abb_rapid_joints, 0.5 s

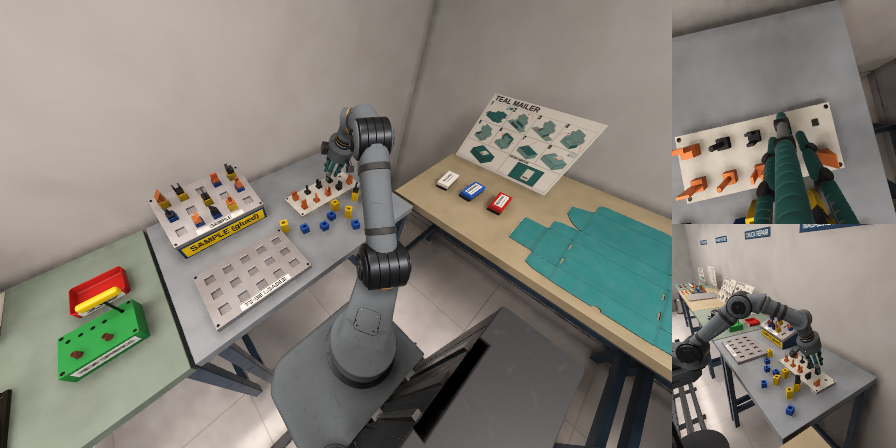R joints 59 -27 41 72 3 55 -87, 636 -371 61, 41 0 -91, 47 -86 21, 37. Torso joints 702. Base. Camera 0 119 653, 51 -42 -75, -64 -77 0
MoveAbsJ [59.5,-27.2,41.3,72.3,3.0,55.0,-87.5], vmax, fine, tool0;
g_MoveTo 37.2;
Set_torso [701.7];
Set_base [0.0,0.0,0.0];

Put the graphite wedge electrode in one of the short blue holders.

MoveAbsJ [58.8,-27.2,45.0,71.8,4.9,50.7,-87.0], vmax, fine, tool0;
g_MoveTo 19.2;
